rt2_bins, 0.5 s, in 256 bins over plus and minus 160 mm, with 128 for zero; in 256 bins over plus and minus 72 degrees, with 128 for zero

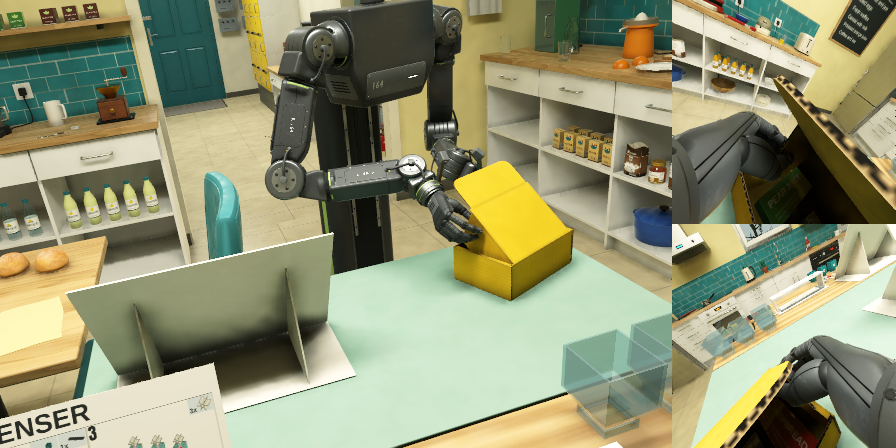R 464 -101 140, 72 51 -47, 51 -85 -14, 13, tips 13 34 103, 18 60 107, 0 59 106, -11 55 102, -23 55 91. L 451 88 120, 85 -24 -47, -20 -97 13, 0, tips 15 -39 101, 18 -50 105, 5 -49 105, -10 -44 100, -23 -48 91. Base. Camera 1196 -940 636, -77 51 -39, 58 80 -11

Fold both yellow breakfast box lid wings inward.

0 117 73 135 124 128 133 38 128 108 128 128 141 128 129 141 128 128 146 128 127 145 125 128 128 128 128 128 128 255 127 128 128 128 128 128 128 128 128 128 128 128 128 128 128 128 128 128
